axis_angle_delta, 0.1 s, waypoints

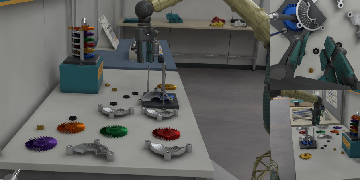R 702 -273 224, -6 9 -99, 84 54 -1, 35. Base. Camera 637 1351 579, 6 -95 -30, -100 -8 3

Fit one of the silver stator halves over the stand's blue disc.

position: -0.1 0.5 0.0; rotation: -0.21 -0.09 -0.97 7.8; gripper: 3.8
base: 0.0 0.0 0.1
